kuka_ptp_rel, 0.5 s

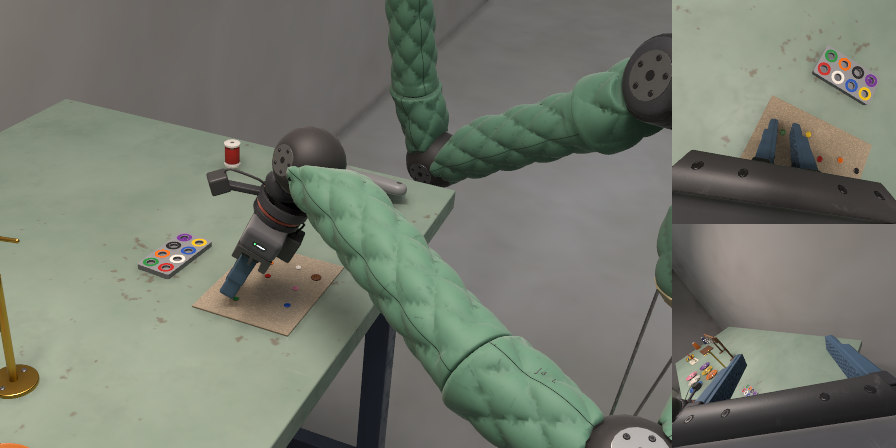R joints 20 50 48 128 -121 88 16, 539 -686 366, 98 -9 -18, -12 -98 -16, 110. L joints 77 8 -75 94 -122 85 47, 781 -254 31, 37 -26 -89, -57 -82 0, 18. Torso joints 474. Camera 1101 670 683, -39 -77 -50, -90 42 5

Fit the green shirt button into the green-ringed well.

R: PTP_REL {A1 0.02, A2 0.01, A3 -0.13, A4 -0.02, A5 -0.06, A6 -0.08, A7 0.04}
L: PTP_REL {A1 -0.42, A2 -0.06, A3 -0.34, A4 -0.14, A5 -0.45, A6 -0.41, A7 0.06}
